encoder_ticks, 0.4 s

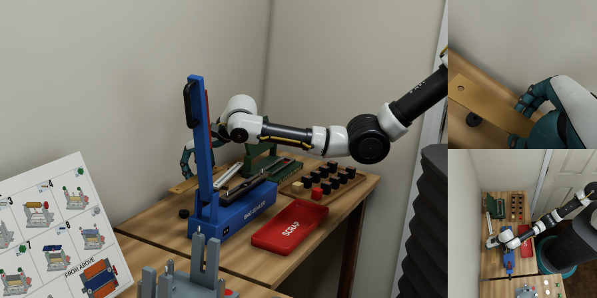R joints 33 13 63 -7 -64 32, 604 -402 99, 1 2 -100, 82 -57 0, 29, tips 15 25 124, 23 69 125, 6 69 125, -10 43 56, -22 42 51. Torso joints 452. Base. Camera 715 1134 748, -11 -93 -34, -99 9 7
2427,2201,2761,1972,1322,2417,29,15,25,124,23,69,125,6,69,125,-10,43,56,-22,42,51,452,0,0,2048

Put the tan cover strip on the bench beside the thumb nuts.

2449,2182,2568,1928,1494,2458,14,16,45,119,22,59,122,6,59,121,-10,42,56,-22,42,51,452,0,0,2048
